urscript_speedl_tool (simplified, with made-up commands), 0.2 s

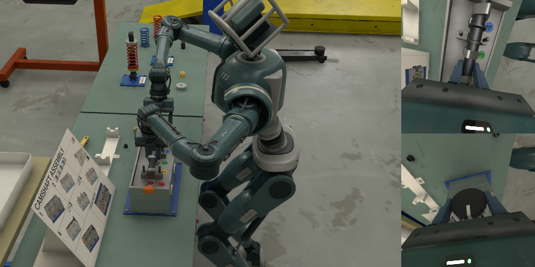R -137 1081 1671, 0 96 -26, 100 -1 -4, 73. L -144 1081 1499, 2 97 26, 100 -1 -4, 24. Base. Camera 1229, 1 55 84, 100 -2 0

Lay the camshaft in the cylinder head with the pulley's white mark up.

right: speedl(in_tool([0.005, 0.002, 0.012, 0.00, 0.00, 0.00]), a=5)
right: rq_move(109)
left: speedl(in_tool([-0.005, 0.000, 0.011, 0.00, 0.00, 0.00]), a=5)
left: rq_move(254)
set_base([0.000, 0.000, 0.00])
